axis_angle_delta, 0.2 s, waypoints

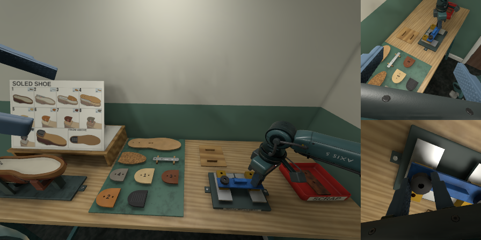R 470 -190 86, 2 0 -100, -68 73 -2, 31. L 244 238 466, 56 -61 -56, -81 -53 -23, 110. Base. Camera 117 18 531, 83 17 -54, 21 -98 0

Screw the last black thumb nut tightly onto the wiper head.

right position: 0.0 0.0 0.0; rotation: 0.02 0.00 -1.00 23.0; gripper: 0.0
left position: 0.0 0.0 0.0
base: 0.0 0.0 0.0
